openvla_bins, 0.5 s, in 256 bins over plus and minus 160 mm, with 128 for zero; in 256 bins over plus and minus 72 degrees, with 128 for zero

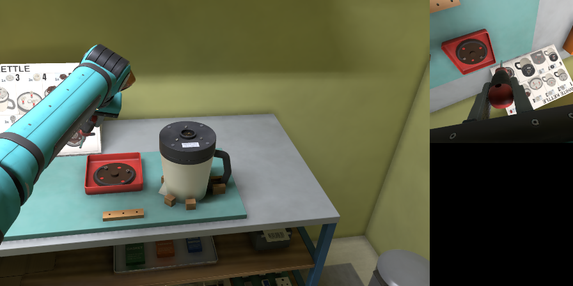R -308 -55 1013, -39 40 83, -92 -12 -38, 31. Base. Camera 811, 7 -84 -54

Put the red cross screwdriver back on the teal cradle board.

74 194 136 160 56 85 50 128 128 128
